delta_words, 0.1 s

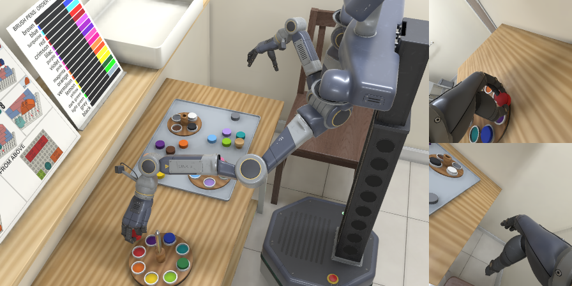R 210 1238 1746, 0 100 0, -95 0 31, 96, tips 15 -12 123, 21 106 124, 4 106 125, -13 107 122, -28 104 102. L -246 1293 929, 0 100 0, 41 -1 91, 27, tips 15 -26 124, 24 -68 125, 6 -69 125, -10 -43 56, -22 -42 51. Base. Camera 1357, 0 70 72, 100 0 0

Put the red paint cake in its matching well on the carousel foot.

R right 0 tipaway 0 L right 10 down 4 near 37 ccw 5 close 15t501490498i499504499m500505498r500500500l500500500 B500500500
